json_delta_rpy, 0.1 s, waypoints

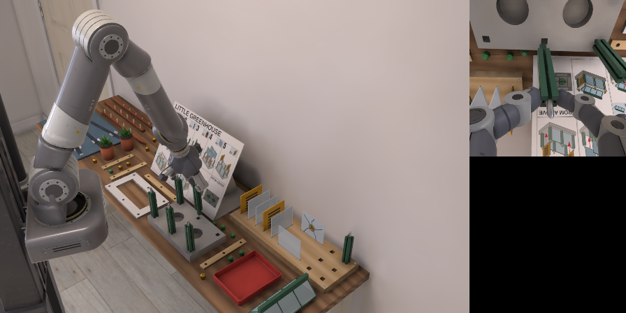R 460 188 1000, 26 19 -95, -40 91 7, 12, tips 0 -18 175, 30 97 176, 0 18 177, -30 96 176. Camera 222 -1130 2026, 23 79 -57, 96 -29 -2

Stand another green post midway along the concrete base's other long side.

{"arm": {"position": {"x": -1.9, "y": 1.1, "z": -11.1}, "rotation": {"roll": -0.2, "pitch": 0.5, "yaw": 0.3}, "grip": 0.00, "thumb": {"thumb_x": 0.0, "thumb_y": 32.2, "thumb_z": -18.8}, "index": {"index_x": 0.0, "index_y": -0.4, "index_z": 0.2}, "middle": {"middle_x": 0.0, "middle_y": -51.1, "middle_z": -33.9}, "ring": {"ring_x": 0.0, "ring_y": -0.4, "ring_z": 0.2}}}
